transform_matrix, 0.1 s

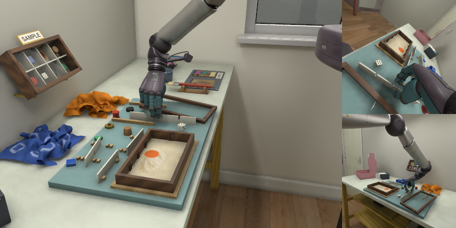R 508 -345 874, 0 0 -100, 35 94 0, 18, tips 15 30 125, 23 63 125, 7 63 125, -10 41 66, -22 39 60. Base. Camera 603 631 1309, -13 -90 -41, -99 14 -1
matrix: -0.936 0.353 -0.001 0.508 0.353 0.936 0.002 -0.345 0.002 0.002 -1.000 0.874; gripper: 0.018; thumb: 0.015 0.030 0.125; index: 0.023 0.063 0.125; middle: 0.007 0.063 0.125; ring: -0.010 0.041 0.066; little: -0.022 0.039 0.060
base: 0.000 0.000 0.000

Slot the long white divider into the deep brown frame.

matrix: -0.936 0.353 0.000 0.509 0.353 0.936 0.001 -0.344 0.000 0.000 -1.000 0.859; index: 0.023 0.062 0.125; middle: 0.006 0.063 0.125; little: -0.021 0.039 0.060
